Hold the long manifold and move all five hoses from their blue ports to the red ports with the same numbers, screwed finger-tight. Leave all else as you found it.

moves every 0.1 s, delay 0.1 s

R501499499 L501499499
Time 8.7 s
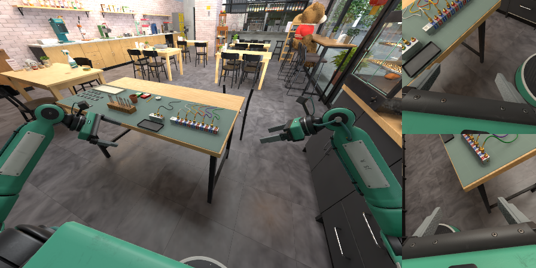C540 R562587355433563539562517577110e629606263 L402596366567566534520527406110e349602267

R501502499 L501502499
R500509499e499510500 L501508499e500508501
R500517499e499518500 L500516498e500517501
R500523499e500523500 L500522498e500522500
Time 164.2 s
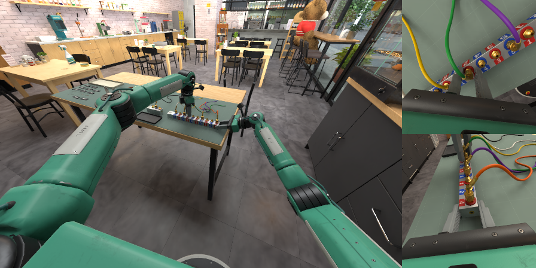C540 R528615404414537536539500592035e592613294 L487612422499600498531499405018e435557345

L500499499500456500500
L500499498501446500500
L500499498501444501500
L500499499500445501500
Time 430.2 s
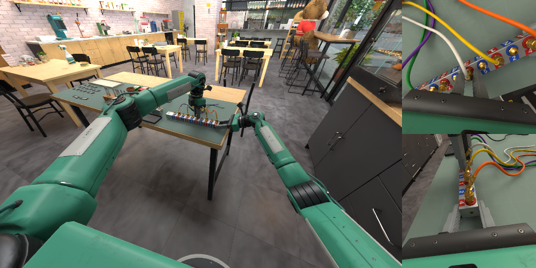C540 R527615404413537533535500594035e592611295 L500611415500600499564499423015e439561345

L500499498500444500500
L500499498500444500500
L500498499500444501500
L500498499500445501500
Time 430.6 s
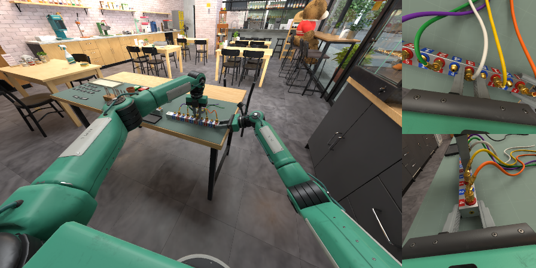C540 R527615404413537533535500594035e592611295 L500611415500600499600500497018e439562345

L500498498500452500492
L500499498500491500500
L500499498500533500500
L500499498500553500500
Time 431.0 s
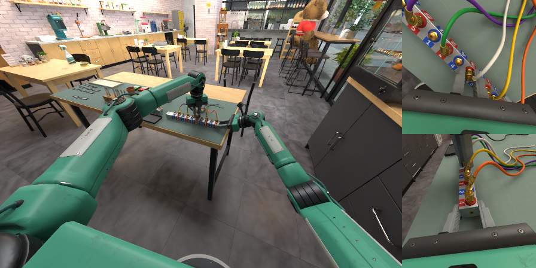C540 R527615404413537533535500594035e592611295 L500611415500600499599500513015e439562345

L500499498500556500493
L500499498500556500500
L500499498500556500500
L500499498500556500500
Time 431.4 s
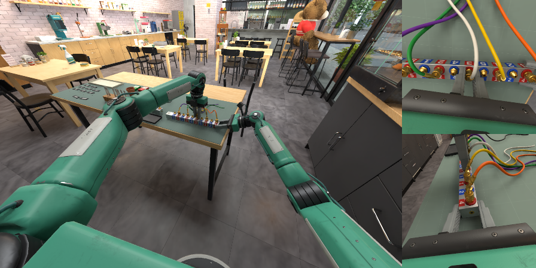C540 R527615404413537533535500594035e592611295 L500611415500600499576499435015e439561345

L500499498500548500510
L500499498500509500503
L500499499500468500500
L500498499500448500500
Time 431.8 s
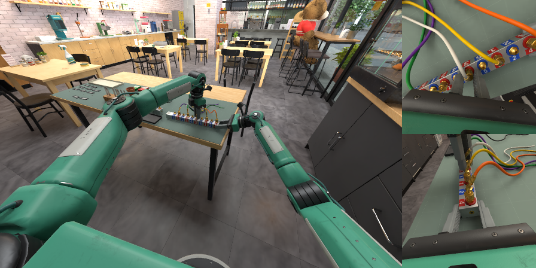C540 R527615404413537533535500594035e592611295 L500611415500600499564499424018e439561345

L500498498500444500500
L500499498500444500500
L500499499500444500500
L500498499500445500500
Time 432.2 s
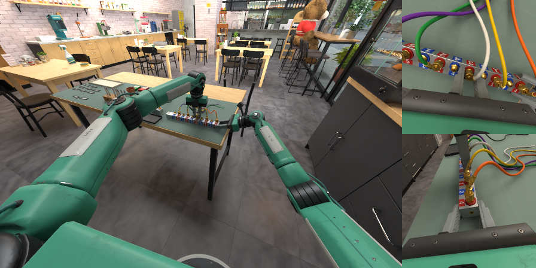C540 R527615404413537533535500594035e592611296 L500611415500600498600500497018e439562345

L501498498500452501492
L500499498500491501500
L500499498501532500493
L500499498500552500500
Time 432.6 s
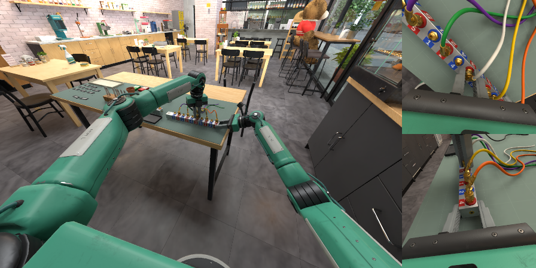C540 R527615404413537533535500594035e592611296 L500611415500600499599500514015e438562345

L500499498500557500500
L500499498500557500500
L500499498500555500500
L500499498500555500500
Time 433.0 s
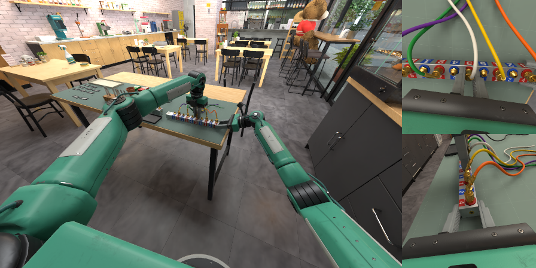C540 R527615404413537533535500594035e592611295 L500611415500600499576499435015e439561345

L500499498500548500510
L500499498500510500503
L500499499500468500500
L500498499500448500500
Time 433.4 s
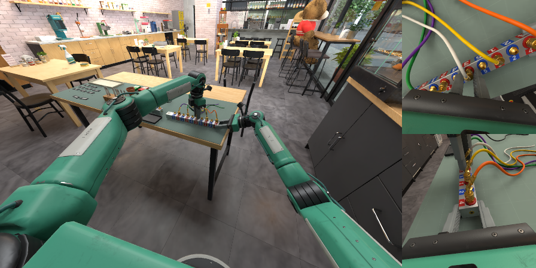C540 R527615404413537533535500594035e592611295 L500611415500600499564499423018e439561345

L500498499500444500500
L500499498500445500500
L500499498500444500500
L500499498500444500500
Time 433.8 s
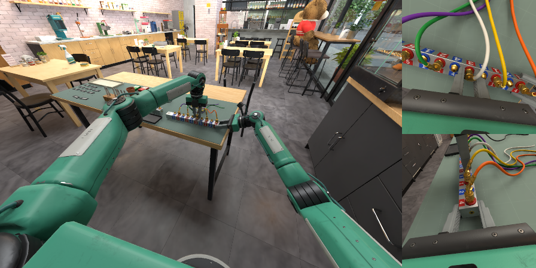C540 R527615404413537533535500594035e592611296 L500611415500600498600500497018e438562345

L500498499500452500492
L500498499500492500500
L501499498500533500492
L501499498501552500500
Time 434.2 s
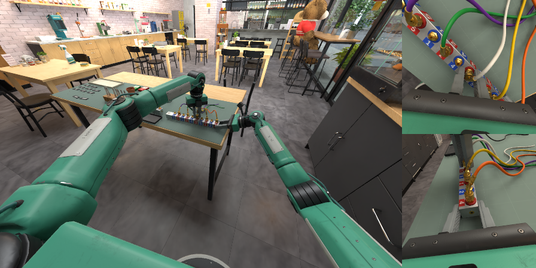C540 R527615404413537533535500594035e592611296 L500611415500600498599500512018e438562345

L500498499501555500500
L500498499500555500493
L500498499500555500500
L500498499501555500500
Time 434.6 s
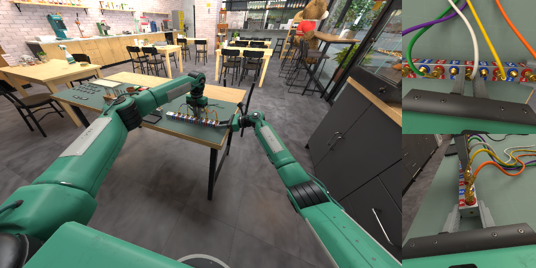C540 R527615404413537533535500594035e592611296 L500611415500600498576499435015e439561345

L500498499501548500510
L500498499500510500503
L500498498500468500500
L501499498500448500500
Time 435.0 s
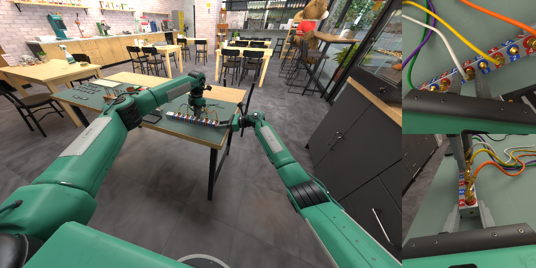C540 R527615404413537533535500594035e592611296 L500611415500600499565499424018e438561345

L500499498500445500500
L500499498500444500500
L500499499500444500500
L500499499500444501500
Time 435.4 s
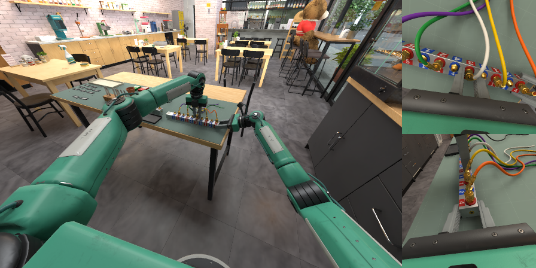C540 R527615404413537533535500594035e592611295 L500611415500600499600500497018e438562345

L500499498500449501500
L501498498500468500500
L500498498500488500500
hold
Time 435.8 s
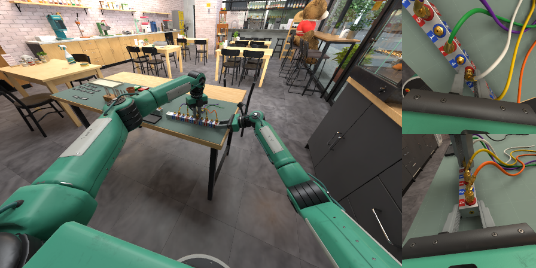C540 R527615404413537533535500594035e592611295 L500611415500600498589501545018e438562345

hold
L501499499500501500492
L501499498500505500500
L501499498500524500493
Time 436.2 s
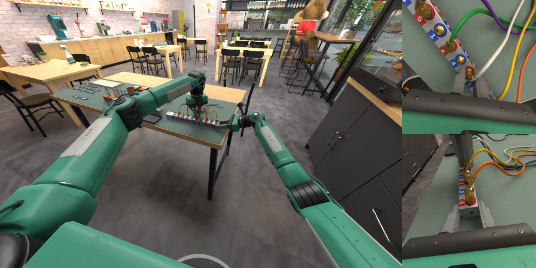C540 R527615404413537533535500594035e592611295 L500611415500600498590501543015e439562345

L501499498500544500500
L501499498501554500500
L500499498500555500500
L500499498500556500500
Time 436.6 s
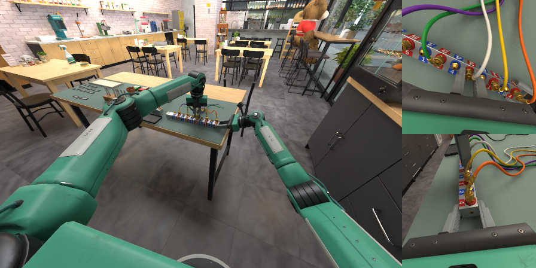C540 R527615404413537533535500594035e592611295 L500611415500600499596500471015e439562345

L500498498500556499500
L500498498500555499500
L500498498500548500510
L500498498500509500503
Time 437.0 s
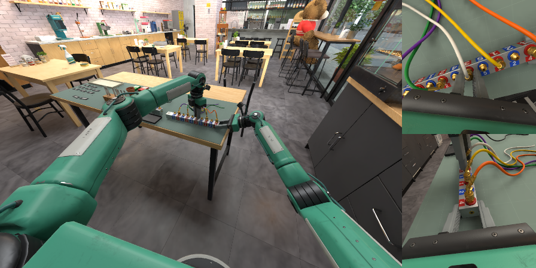C540 R527615404413537533535500594035e592611295 L500611415500600499546499411021e438561345

L500498498500467500500
L500499499500448500500
L500499499500445500500
L500499499500444500500
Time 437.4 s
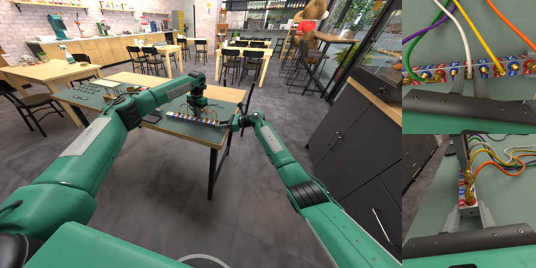C540 R527615404413537533535500594035e592611296 L500611415500600499590499456018e438561345

L500499498500445500500
L501499498500444500500
L500499499500452501492
L500498499500490501500
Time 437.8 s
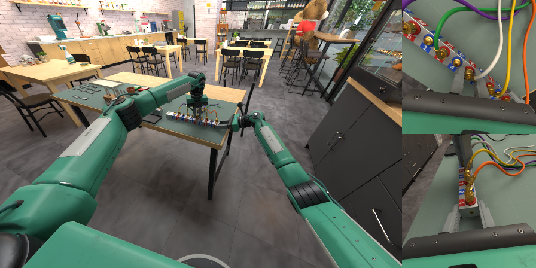C540 R527615404413537533535500594035e592611296 L500611415500600498594501533015e439562345

L500498498500532500500
L500498498500552500500
L500498498500555500493
L500498498500555500500
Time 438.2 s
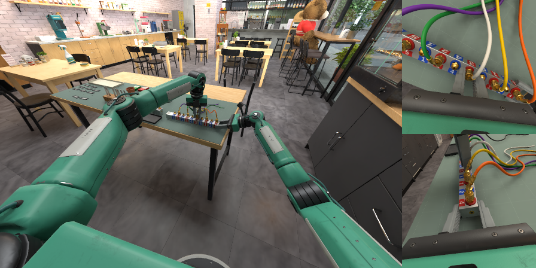C540 R527615404413537533535500594035e592611295 L500611415500600498596500471015e439562345

L500498498500556499500
L500498498500556499500
L500498498500548500510
L500498498500509500503
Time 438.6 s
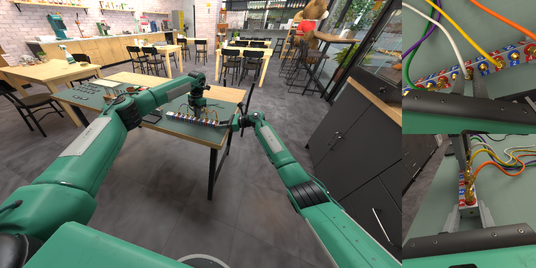C540 R527615404413537533535500594035e592611295 L500611415499600499546499411024e438561345

L501498499500467500500
L501499499500448500500
L501499498500445500500
L500499498500445500500
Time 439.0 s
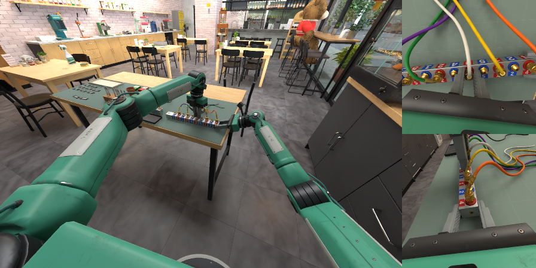C540 R527615404413537533535500594035e592611295 L500611415500600498590499456018e439561345

L500499499500444500500
L500499499500443500500
L500499498500452501492
L500498498500491501500
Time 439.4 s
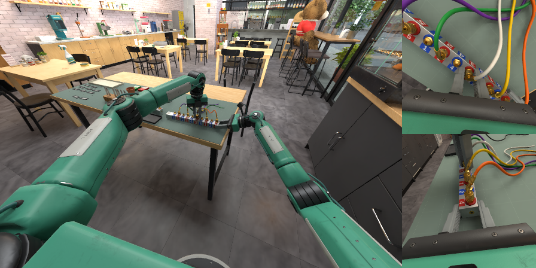C540 R527615404413537533535500594035e592611295 L500611415500600498594500533015e439562345

L500498498500532500493
L500498498501552500500
L500498498501555500500
L500498498500556500500
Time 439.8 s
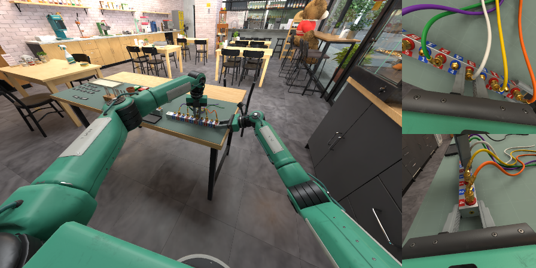C540 R527615404413537533535500594035e592611295 L500611415500600499596500471015e438562345

L500498498500556500500
L500498498500556500500
L500498498500548500510
L500498498500509500503
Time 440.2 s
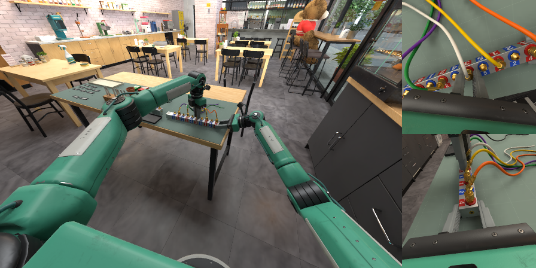C540 R527615404413537533535500594035e592611295 L500611415500600499546499411024e438561345

L500498499500467500500
L500499499500448500500
L501499498500444500500
L500499498500445500500
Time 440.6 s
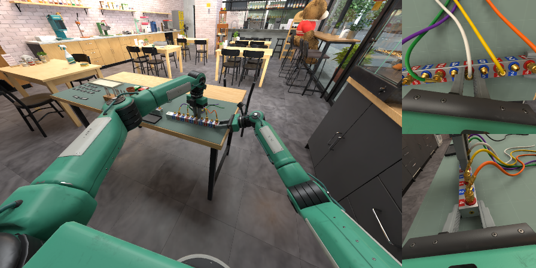C540 R527615404413537533535500594035e592611295 L500611415500600499590500457018e438561345

L500499499500445500500
L500499499500445500500
L501499498500452500492
L500498498500490500500
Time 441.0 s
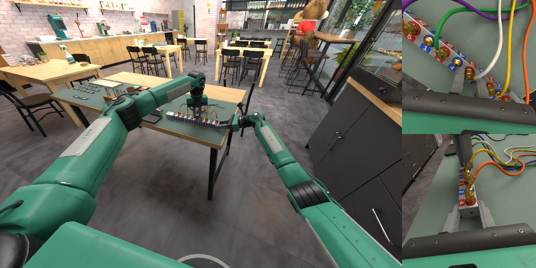C540 R527615404413537533535500594035e592611295 L500611415500600499594500534018e438562345

L500498499500533500492
L500499499500552500500
L500499498500555500500
L500499498501555500500
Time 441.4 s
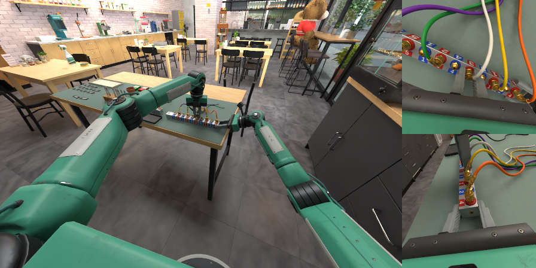C540 R527615404413537533535500594035e592611296 L500611415500600498596500471015e439562345

L500499498501555500500
L500499498500556500493
L500499498500548500510
L500499498500509500503
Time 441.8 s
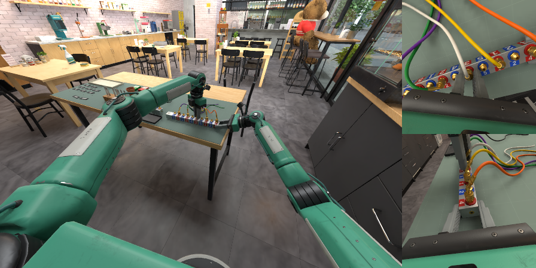C540 R527615404413537533535500594035e592611295 L500611415500600499546499411016e438561345

L500499498500467500500
L501498499500448500500
L501498499500445500500
L500499499500444500500
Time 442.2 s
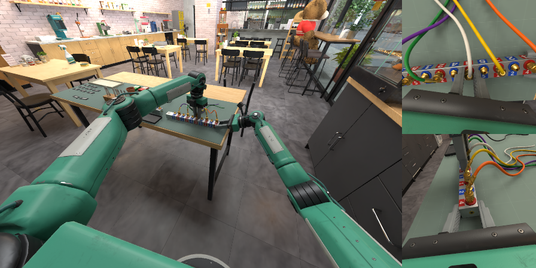C540 R527615404413537533535500594035e592611295 L500611415500600499590500456018e438561345

L500499498500445500500
L500498498500445500500
L500498498500452500492
L500499499500490500500
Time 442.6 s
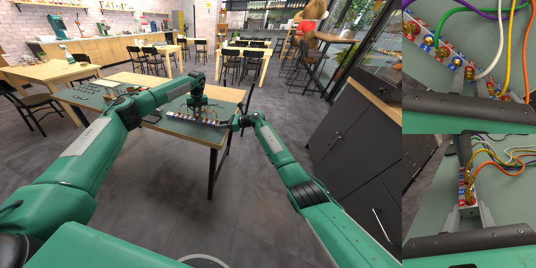C540 R527615404413537533535500594035e592611295 L500611415500600499594500533015e438562345

L500499499500532500493
L500499499500552500500
L500499499500556500500
L500499499501556500500
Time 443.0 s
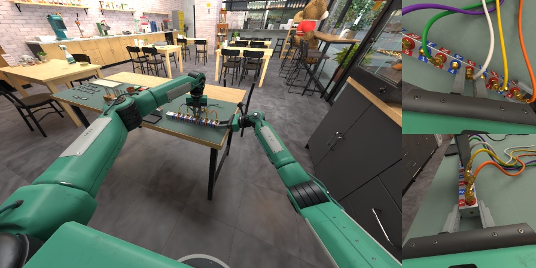C540 R527615404413537533535500594035e592611296 L500611415500600498596500471015e439562345

L500499499501556500500
L500499499500556500500
L501499499500551500510
L501499499500532500503
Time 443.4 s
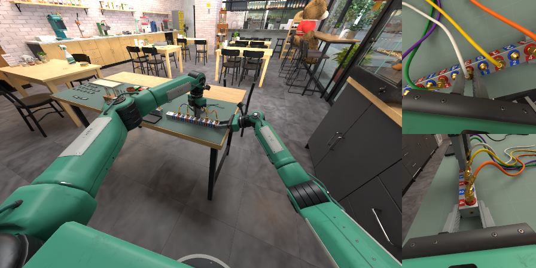C540 R527615404413537533535500594035e592611296 L500611415500600499545499410018e439561345

L501499498500512500500
hold
L500498498
hold
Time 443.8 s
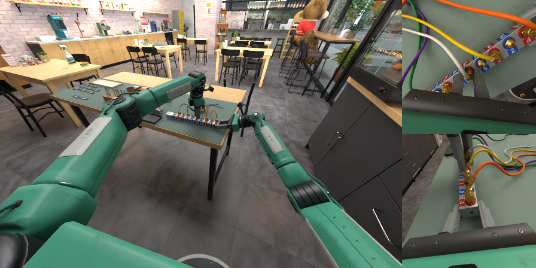C540 R527615404413537533535500594035e592611295 L500611415500600498535499406018e439561345

hold
hold
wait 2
L500499499500496500500
L500499499500477500500
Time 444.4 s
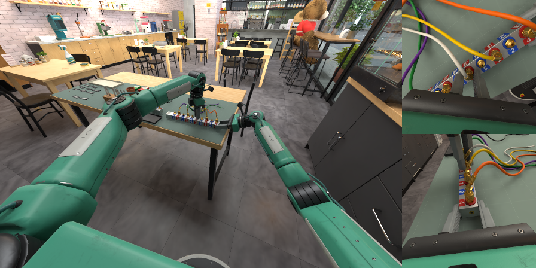C540 R527615404413537533535500594035e592611295 L500611415500600498537499407018e439561345

L500499498500456500500
L500499498501447500500
L500498498501445500500
L500498499500444500500
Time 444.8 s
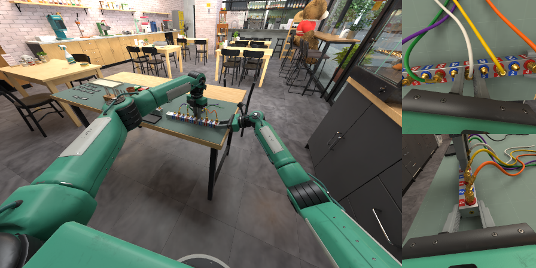C540 R527615404413537533535500594035e592611295 L500611415500600499590499456018e438562345

L500499499500445500500
L500499498500444501500
L500498498500452500492
L500498499500491500500
